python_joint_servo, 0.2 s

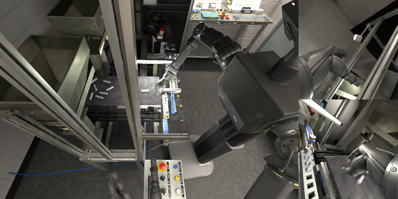R joints -37 80 -20 102 35 22 23, 332 -362 960, 26 25 -93, 80 49 36, 11, tips 13 23 104, 13 57 106, 5 37 62, -8 34 55, -18 33 50. L joints 30 35 0 109 103 -34 32, 548 193 1457, 15 -98 13, -88 -19 -43, 81, tips 13 10 103, 18 -89 104, 3 -89 105, -11 -90 102, -24 -88 86. Torso joints 937. Base. Camera 533 235 1793, -11 -55 -83, -99 17 2
right.servo_j([-0.647, 1.393, -0.356, 1.772, 0.610, 0.385, 0.394])
right.gripper.move(0.011)
right.move_thumb(0.013, 0.023, 0.104)
right.move_index(0.013, 0.057, 0.106)
right.move_middle(0.005, 0.037, 0.062)
right.move_ring(-0.008, 0.034, 0.055)
right.move_little(-0.018, 0.033, 0.050)
left.servo_j([0.519, 0.614, -0.006, 1.902, 1.789, -0.589, 0.566])
left.gripper.move(0.081)
left.move_thumb(0.013, 0.010, 0.103)
left.move_index(0.018, -0.089, 0.104)
left.move_middle(0.003, -0.089, 0.105)
left.move_ring(-0.011, -0.090, 0.102)
left.move_little(-0.024, -0.088, 0.086)
torso.move(0.937)
base.move(0.000, 0.000, 0.000)

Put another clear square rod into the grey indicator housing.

right.servo_j([-0.589, 1.402, -0.380, 1.736, 0.486, 0.397, 0.322])
right.move_index(0.013, 0.056, 0.106)
right.move_ring(-0.008, 0.034, 0.054)
